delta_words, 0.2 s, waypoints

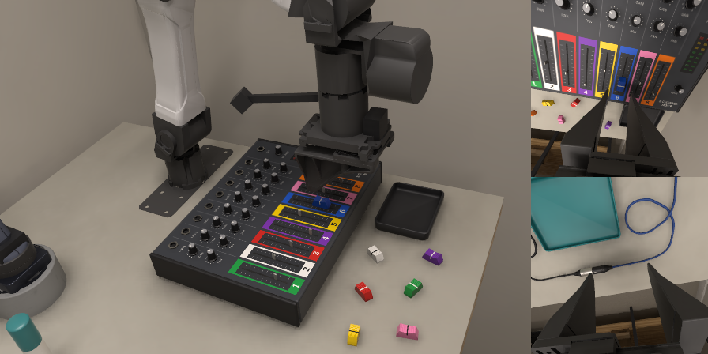R -193 385 35, 0 100 4, 47 -4 88, 75. L 15 417 556, 0 100 0, 49 0 87, 30. Camera 512, -8 59 80, 99 13 0

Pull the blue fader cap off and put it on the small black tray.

R right 0 L right 1 down 8 near 1 tipaway 0
